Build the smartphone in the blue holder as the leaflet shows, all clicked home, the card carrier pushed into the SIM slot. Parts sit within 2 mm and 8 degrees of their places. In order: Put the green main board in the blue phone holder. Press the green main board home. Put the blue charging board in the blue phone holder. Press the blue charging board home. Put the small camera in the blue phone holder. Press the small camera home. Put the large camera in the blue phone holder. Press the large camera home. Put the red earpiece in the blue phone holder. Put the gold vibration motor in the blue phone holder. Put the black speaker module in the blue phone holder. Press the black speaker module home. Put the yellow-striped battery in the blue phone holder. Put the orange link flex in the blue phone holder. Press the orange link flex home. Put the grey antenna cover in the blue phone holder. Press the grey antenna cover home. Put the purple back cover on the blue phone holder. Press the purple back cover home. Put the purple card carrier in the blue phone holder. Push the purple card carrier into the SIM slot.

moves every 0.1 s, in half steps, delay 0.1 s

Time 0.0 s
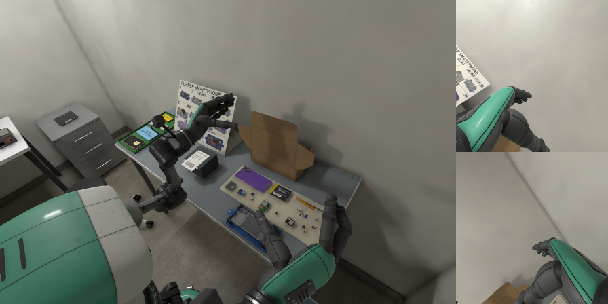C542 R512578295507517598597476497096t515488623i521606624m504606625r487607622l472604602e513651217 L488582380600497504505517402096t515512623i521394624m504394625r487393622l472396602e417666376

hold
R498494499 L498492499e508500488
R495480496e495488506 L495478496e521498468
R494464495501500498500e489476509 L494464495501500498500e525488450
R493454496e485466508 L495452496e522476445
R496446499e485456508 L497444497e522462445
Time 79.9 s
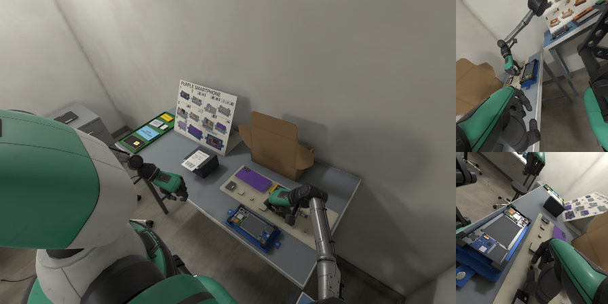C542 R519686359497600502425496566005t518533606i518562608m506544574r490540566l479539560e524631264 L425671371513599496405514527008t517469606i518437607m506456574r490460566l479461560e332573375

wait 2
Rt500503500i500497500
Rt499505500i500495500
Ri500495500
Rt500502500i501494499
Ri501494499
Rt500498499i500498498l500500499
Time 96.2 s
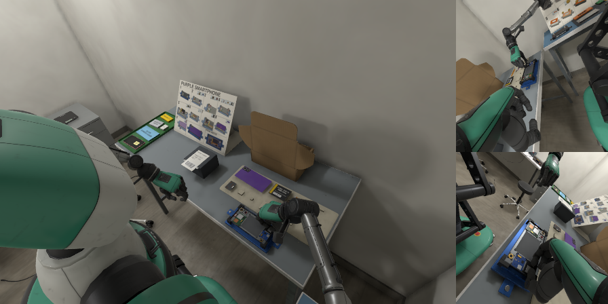C542 R509681342502600498425503566000t517537606i519556607m506543574r490540566l479539559e527628246 L425671371513599496405514527008t517469606i518437607m506456574r490460566l479461560e332573375

R501510498t500501499i500498499m500500499r499500500
R500510500t501506497i501494497m500500497r500500498l500500498
R501514498r501500497l501500497
R503516497m500500497
R503516497t500502500i500499501m500500497r500500497l501501497
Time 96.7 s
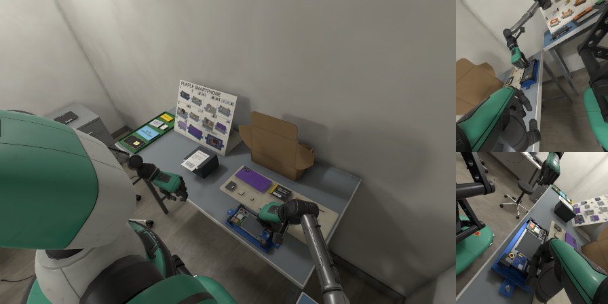C542 R509683342502600498425503566000t518541603i520552604m506544571r490540563l479539557e527628247 L425671371514599496405514527008t517469606i518437607m506456574r490460566l479461560e332573375

R501518496t500501501i500500502m500500497r500500497
Rt500500501i499501502m500500497l500500498
Rt500499501m500500497r500500497l500500498
R503518497t500496503i499505504m500500503r500500503l500500502
Rt500496504i499506505l500499503
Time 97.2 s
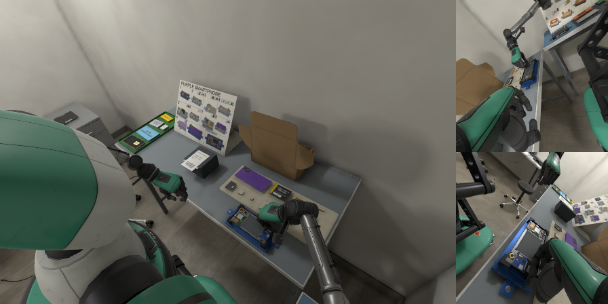C542 R509683342502600498425503566000t518540603i520552604m506544567r491540560l479540554e527628247 L425671371514599496405514527008t517469606i518437607m506456574r490460566l479461560e332573375

Rt499495504i498507505
Rt500495505i498508506m500500502r500500502l500500502
Rt499494505i497509506m500500502r500500502l500500502
R502502501t499493506i497509507m500500502
Rt499492506i497510507m500500502r499500502l500500502
R502506501m500500502
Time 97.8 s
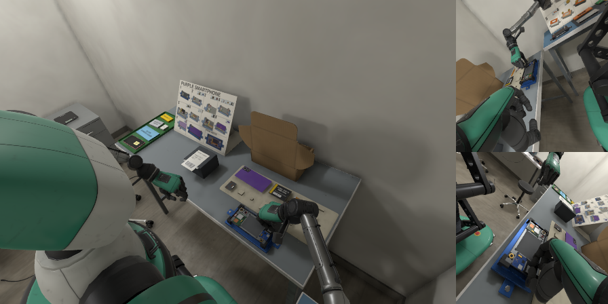C542 R509682342502600498425503566000t517538607i518556608m506543572r491540565l479539559e527628247 L425671371514599496405514527008t517469606i518437607m506456574r490460566l479461560e332573375

Ri498507504
hold
R503502500500502500500t500491502i498510503
R503480503500504500500t499485501i497516502
R505462510500512500500t499479500i497522500
R509464523500524500500t498484498i498515497
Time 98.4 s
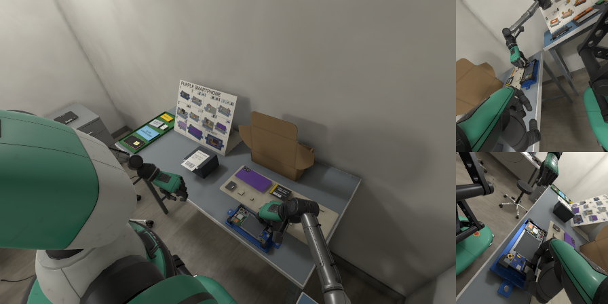C542 R509680342502600498425503567011t517529609i517567611m506543574r490540566l478539560e527628247 L425671371513599496405514527008t517469606i518437607m506456574r490460566l479461560e332573375

R511480530500534500500t498489502i499509501
R511492533500538500500t499496503i500502503
R512496535501538498500
R514500533501538498500
R514500533501538498500
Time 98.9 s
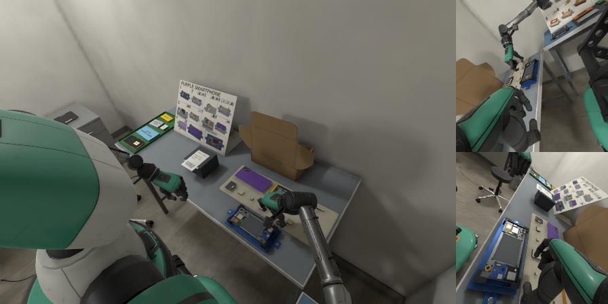C542 R512675350501600498448503586035t515512611i515582612m506543574r490540566l478539560e528627249 L425671371513599496405514527008t517469606i518437607m506456574r490460566l479461560e332573375

R512500532501538498500
R511498533503538500500
R512500535501538498500
R514500533501538498500
R514500533501538498500
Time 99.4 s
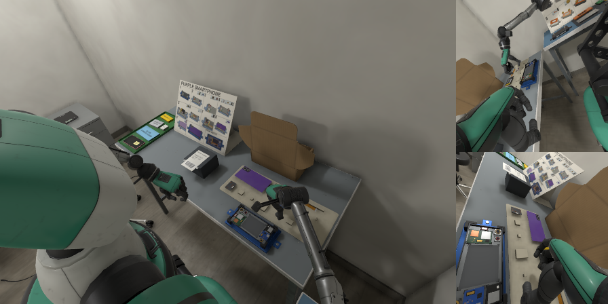C542 R516675359500600498482502598035t515512611i515581612m506543574r490540566l478539560e527629253 L425671371513599496405514527008t517469606i518437607m506456574r490460566l479461560e332573375

R511500533500538500500e495504527
R511500533501538498500
R514498533501538498500
R514500533501538498500
R512500535501538498500
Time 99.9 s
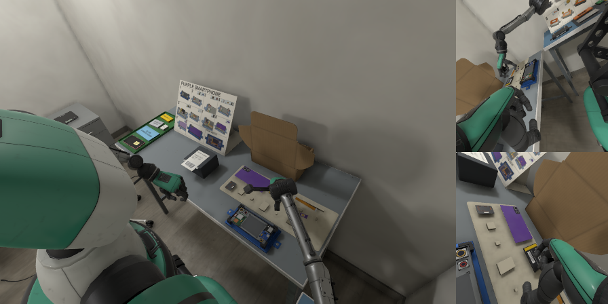C542 R520675369500600499521501598035t515512611i515581612m506543574r490540566l478539560e524631263 L425671371513599496405514527008t517469606i518437607m506456574r490460566l479461560e332573375

R511500533501538498500
R511498533501538498500
R514498533500538500500
R512504532500536500500
R509516529501532498500
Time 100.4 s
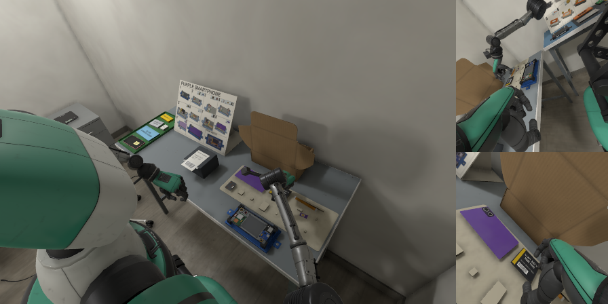C542 R523675377499600499551501586035t515512611i515581612m506543574r490540566l478539560e520633272 L425671371513599496405514527008t517469606i518437607m506456574r490460566l479461560e332573375

R507526522500526497500
R504530511
R502526504
R500514500
hold
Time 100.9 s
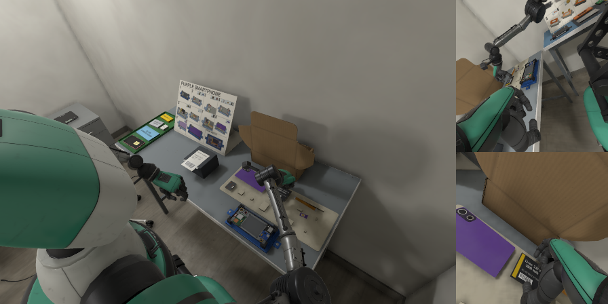C542 R525681382500600499566501575035t515512611i515581612m506543574r490540566l478539560e515635278 L425671371513599496405514527008t517469606i518437607m506456574r490460566l479461560e332573375

hold
R500500500
hold
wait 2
R500506500
R498512499500502500500
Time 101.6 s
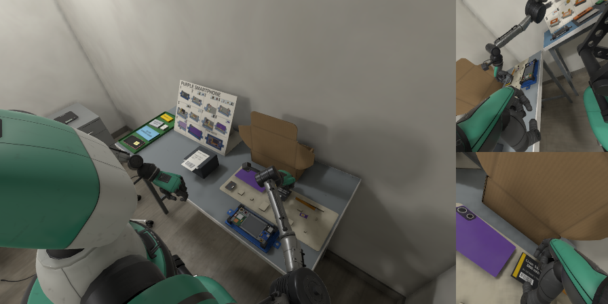C542 R525682382500600500566500576035t515512611i515581612m506543574r490540566l478539560e515636278 L425671371513599496405514527008t517469606i518437607m506456574r490460566l479461560e332573375

R498514499
R501512498
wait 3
Rt500503500i500497500l500500499
Rt500505499i500495499m500500497r500501498l501501498
Rr500500497l501500497
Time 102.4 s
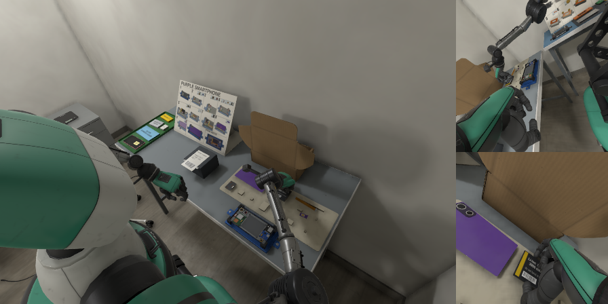C542 R525684382500600500566500575034t515513611i515581612m506543574r490540566l478539559e514636278 L425671371513599496405514527008t517469606i518437607m506456574r490460566l479461560e332573375

Rm500500497l501500497
Rm500500497r500500497
Rm500500497r500500497l500500498
Rm500500497l500501498
R500494500
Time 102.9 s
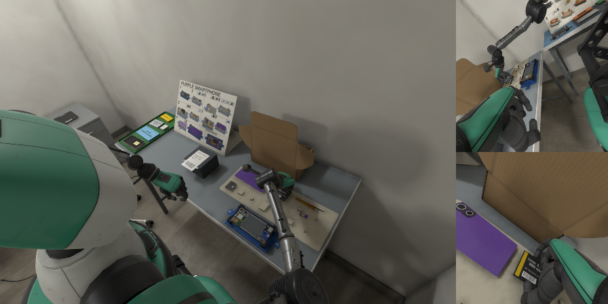C542 R525684382500600500566500575033t515514610i515580612m507544569r490540561l479539555e514636278 L425671371513599496405514527008t517469606i518437607m506456574r490460566l479461560e332573375

R500478500t500504500r500501499l500501499
R497460497i501497499m500501499e514486496
R492444491t500504499i501496499r500501499l500501499e518482492
R475448473t500505499i501495499m500501498r500501498l500501498e516492479
R457466449m500500497e513506461
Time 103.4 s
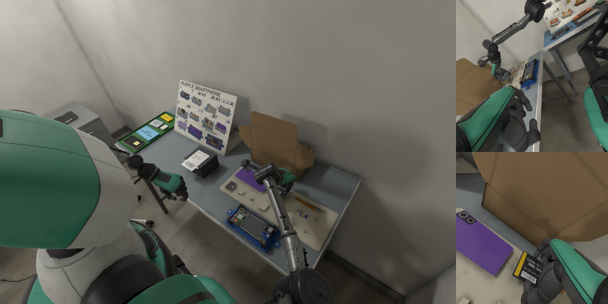C542 R524675381500600500566500575032t515515610i516579612m506544566r490541560l478541554e516634277 L425671371513599496405514527008t517469606i518437607m506456574r490460566l479461560e332573375

R441486433m500500497r500501498l500500498e511516448
R435496425r500501498e506518444
R432500423l500500499e503518444
R432500423499500502500e501516448
R435502425r500501499e499514452
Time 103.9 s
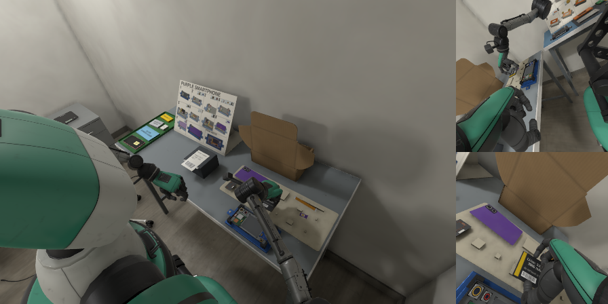C542 R507672362501600500566499575032t515515610i516579612m507545563r490542557l478541551e519637264 L425671371513599496405514527008t517469606i518437607m506456574r490460566l479461560e332573375

R440502429e497512458
R449510443e495512464
R465524461e494510473
R481532479
R491530492
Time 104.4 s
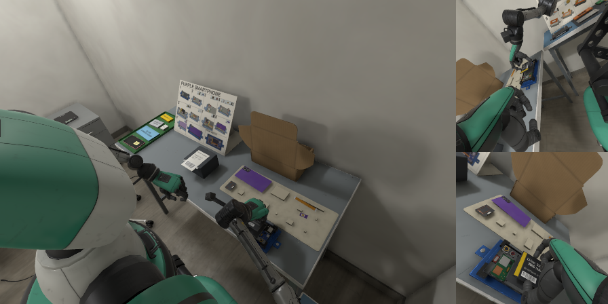C542 R494677347500600500566500575032t515515610i516579612m507545563r490543556l478541551e517641253 L425671371513599496405514527008t517469606i518437607m506456574r490460566l479461560e332573375

R498518499 L500500500
R500508500
R500502500
hold
hold
R500500500
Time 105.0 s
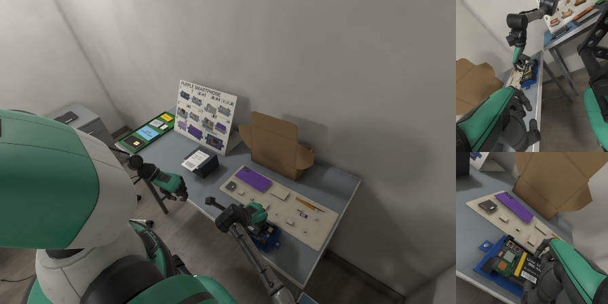C542 R494680347500600499566500575032t515515610i516579612m507545563r490543556l478541551e517642252 L425671371513599496405514527008t517469606i518437607m506456574r490460566l479461560e332573375

hold
hold
hold
R501500498506500505500
R501502498509500511500
R503504497509502511500
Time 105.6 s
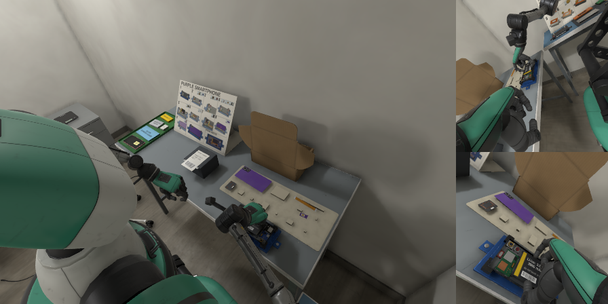C542 R494680347499600501566500575032t515515610i516579612m507545563r490543556l478541551e517642251 L425671371513599496405514527008t517469606i518437607m506456574r490460566l479461560e332573375

R501502498509502511500
hold
R498500499
hold
hold
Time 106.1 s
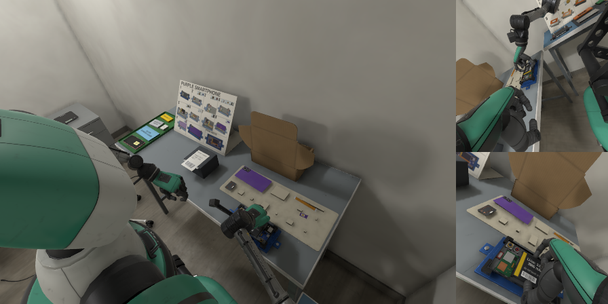C542 R494681347492599507567500575032t515515610i516579612m507545563r490543556l478541551e517641247 L425671371513599496405514527008t517469606i518437607m506456574r490460566l479461560e332573375

hold
R503500500
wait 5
R497498500
hold
hold
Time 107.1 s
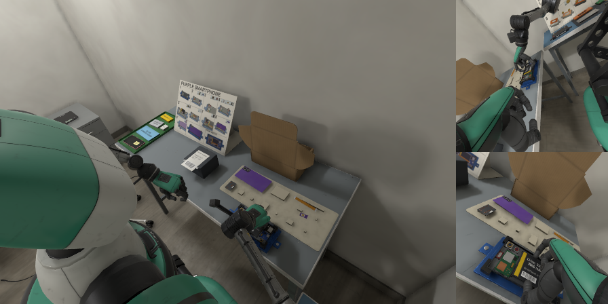C542 R494681347492599507567500574032t515515610i516579612m507545563r490543556l478541551e517641247 L425671371513599496405514527008t517469606i518437607m506456574r490460566l479461560e332573375

R500500500
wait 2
Rt501504499i500496499
Rt500501500i500499500
Rt500499501i500501501
Rt499499502i500502502
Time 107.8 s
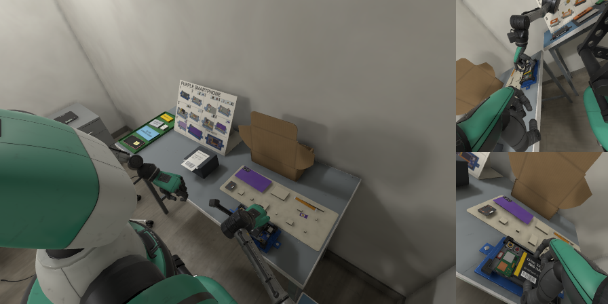C542 R494681347492599507567500575032t516515610i515580612m507545563r490543556l478541551e517642247 L425671371513599496405514527008t517469606i518437607m506456574r490460566l479461560e332573375

Rt500498502m500500501r500500501l500500501
Rt500498502m500499504r500499502
Rt499498501l500500501
Rt499498501i500501501r500500502l500500501
R500500500r500500502l500500501
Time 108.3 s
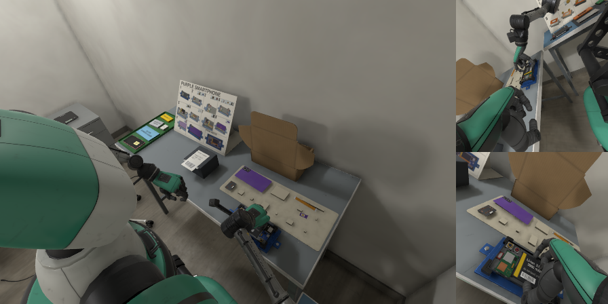C542 R494680347492599507567500575034t515514613i516581614m506544567r490542558l478541552e517641247 L425671371513599496405514527008t517469606i518437607m506456574r490460566l479461560e332573375

R500496500t500497501i500502501
R500494500r500499501
R500492500i500501500l501499501
Rm500500503r500500502l500500502
R501496498t500500499m500500505r500500502l501498503
Rm500500505r500500503l501499503
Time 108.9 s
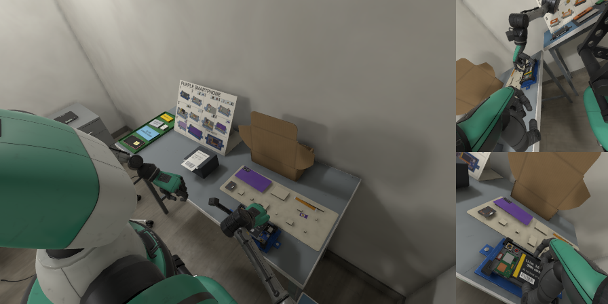C542 R494679347492599507567500575037t515511614i515582615m506543568r490541560l478541554e517641247 L425671371513599496405514527008t517469606i518437607m506456574r490460566l479461560e332573375

Rm500500504
R502498501t501503496i500498496r500499504l501500504
R510486504501492498500t501505494i500496493
R523476507503482497500i501496494
R537480509505472494500t500504497i500496497
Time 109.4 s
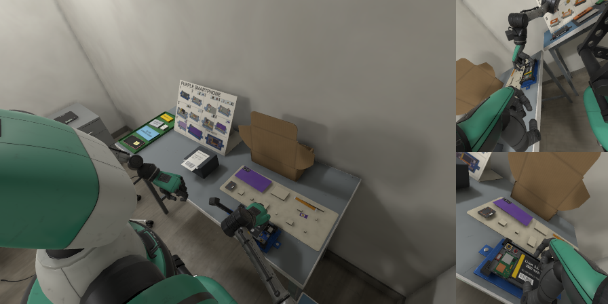C542 R495678347492599507565500576033t516514609i516580610m506543574r490541566l479539559e518640247 L425671371513599496405514527008t517469606i518437607m506456574r490460566l479461560e332573375

R546492511505464494500t500502499i500499500
R550498512504462493500t500505499i500495499m500500498r500500498l500500498
R549500514504462493500t500502500i500498500m499500500r499500500l500500499
R549500514507462492500t501500500i500499500m500500501
R550500512507462492500i500501500r500500501l500500501
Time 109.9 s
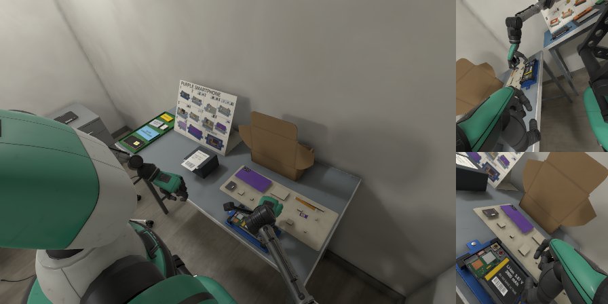C542 R507675350496600508538494592024t516520606i516574607m506543573r490540565l479539559e524632241 L425671371513599496405514527008t517469606i518437607m506456574r490460566l479461560e332573375

R550500512505464494500t500499500i500501500
R550500512505464494500
R550500512505462494500
R550500512505462491500
R550500512505462491500
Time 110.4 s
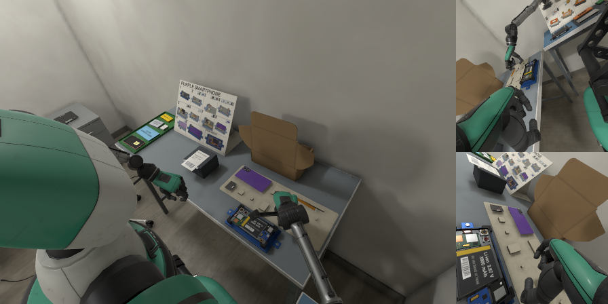C542 R521675354499599512503488599026t516519607i516575607m506543574r490540566l479539560e528625240 L425671371513599496405514527008t517469606i518437607m506456574r490460566l479461560e332573375

R550500512505462494500
R550498512505464494500
R549498514505464491500
R549500514505462491500
R549500514507462492500
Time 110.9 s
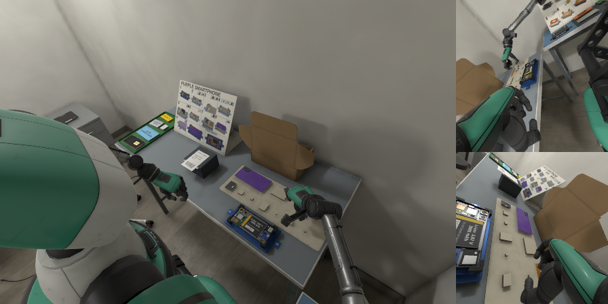C542 R536675358502599517465485593026t516519607i516575607m506543574r490540566l479539560e530622248 L425671371513599496405514527008t517469606i518437607m506456574r490460566l479461560e332573375

R550500512505462494500
R550500512504462493500
R549506514505462491500
R545520512505464491500
R530538508502476494500
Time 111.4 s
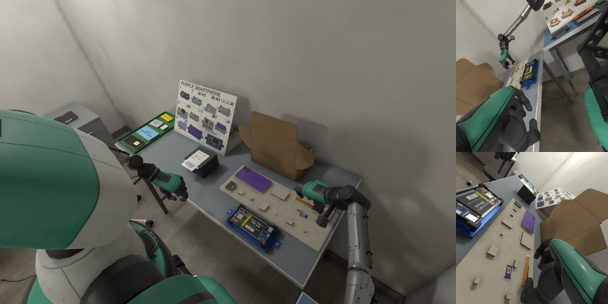C542 R548675361501598522437484576026t516519607i516575607m506543574r490540566l479539560e529623260 L425671371513599496405514527008t517469606i518437607m506456574r490460566l479461560e332573375

R513552503500490497500
R506546500
R501532498
R500514500501500498500
R500504500
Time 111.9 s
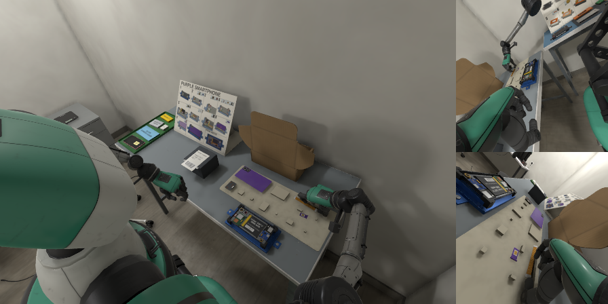C542 R552686362501597523429484568026t516519606i516575607m506543574r490540566l479539560e525625271 L425671371513599496405514527008t517469606i518437607m506456574r490460566l479461560e332573375

hold
hold
R497502503
R495502506
R492502509t500499500
R492502509
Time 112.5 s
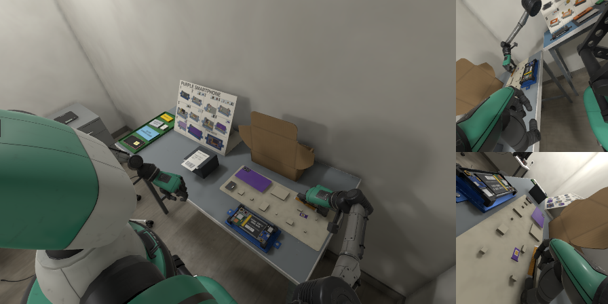C542 R552686363501597523429485568026t516518606i516575607m506543574r490540566l479539560e525625271 L425671371513599496405514527008t517469606i518437607m506456574r490460566l479461560e332573375

R491502508
R491502508
R491502508t501500500
R491502508
R491502508t501501500
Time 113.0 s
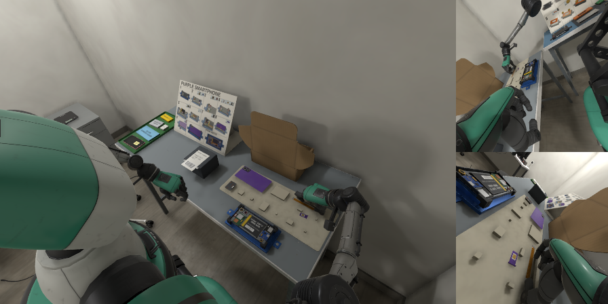C542 R550686365501597523429485568027t516518606i516575607m506543574r490540566l479539560e524626272 L425671371513599496405514527008t517469606i518437607m506456574r490460566l479461560e332573375

R491502508
R491502508e502496504
R492502506
Rt500500501
hold
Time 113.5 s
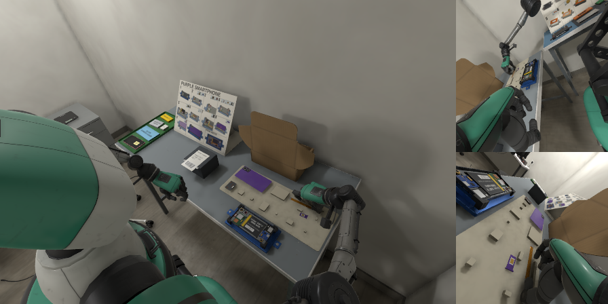C542 R548686367501597523429485568026t517519606i516575607m506543574r490540566l479539560e524625273 L425671371513599496405514527008t517469606i518437607m506456574r490460566l479461560e332573375

R501502498
R504502495
R504500495
R503494497t500499500
R501488498t500498500
